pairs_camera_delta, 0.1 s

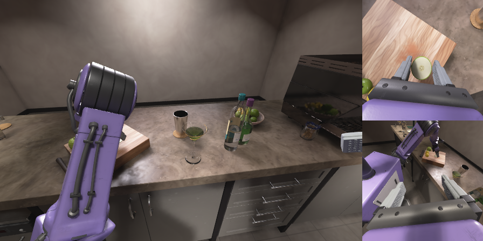R 192 65 138, -78 18 59, 30 -73 61, 94. L -310 77 708, 14 49 86, 96 14 -23, 54. Camera 553, 0 -85 -52

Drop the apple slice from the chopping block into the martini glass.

R: position x=+0 y=+0 z=+0 | L: position x=+5 y=-2 z=-2 rotation rx=+0.0 ry=+0.9 rz=+0.5 grip=-1
